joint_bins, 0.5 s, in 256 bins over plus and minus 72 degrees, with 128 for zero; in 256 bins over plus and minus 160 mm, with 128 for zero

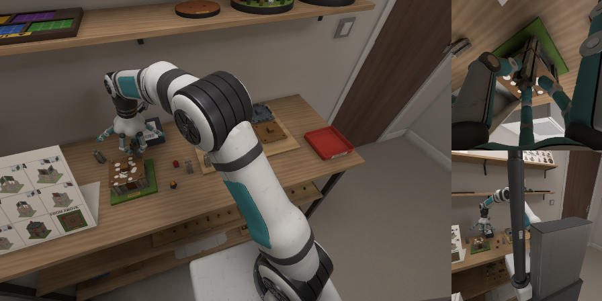R joints -28 33 79 11 63 -159, 606 333 146, 0 18 -98, -100 -4 0, 35, tips 0 -24 147, 109 -35 133, 15 21 146, -15 21 146, -113 -37 129. Torso joints 624. Base. Head -18 49. Camera 17 165 716, 62 -20 -76, -30 -95 0

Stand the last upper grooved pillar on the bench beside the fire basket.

128 128 128 128 128 128 16 128 131 128 128 128 128 126 126 128 130 126 128 128 128 128 128 128 128 128 128 128
